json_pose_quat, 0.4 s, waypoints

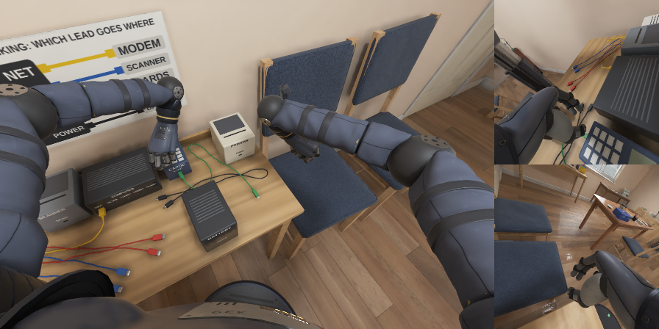R 570 -97 151, 16 -2 -99, -11 -99 0, 20, tips 15 29 124, 24 64 125, 7 65 126, -10 40 66, -21 39 60. L 487 340 139, 0 14 -99, 100 -1 0, 26, tips 15 -26 125, 24 -67 125, 7 -67 125, -10 -40 66, -21 -39 60. Base. Head 9 54. Camera 122 11 685, 57 9 -81, 15 -99 0
{"right": {"position": [0.570, -0.097, 0.151], "rotation": [0.006, 0.995, -0.055, 0.081], "gripper": 0.020, "thumb": [0.015, 0.029, 0.124], "index": [0.024, 0.064, 0.125], "middle": [0.007, 0.065, 0.126], "ring": [-0.010, 0.040, 0.066], "little": [-0.021, 0.039, 0.060]}, "left": {"position": [0.487, 0.340, 0.139], "rotation": [0.051, -0.708, -0.702, -0.051], "gripper": 0.026, "thumb": [0.015, -0.026, 0.125], "index": [0.024, -0.067, 0.125], "middle": [0.007, -0.067, 0.125], "ring": [-0.010, -0.040, 0.066], "little": [-0.021, -0.039, 0.060]}, "base": [0.000, 0.000, 0.000], "head": [0.150, 0.950]}

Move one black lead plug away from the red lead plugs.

{"right": {"position": [0.569, -0.097, 0.151], "rotation": [0.007, 0.995, -0.051, 0.081], "index": [0.023, 0.064, 0.126], "middle": [0.007, 0.064, 0.126]}, "left": {"position": [0.451, 0.325, 0.100], "rotation": [0.060, -0.515, -0.855, -0.035], "gripper": 0.025, "thumb": [0.015, -0.026, 0.124], "index": [0.024, -0.066, 0.125], "ring": [-0.010, -0.041, 0.066], "little": [-0.021, -0.039, 0.059]}, "base": [0.000, 0.000, -0.001], "head": [0.148, 0.950]}
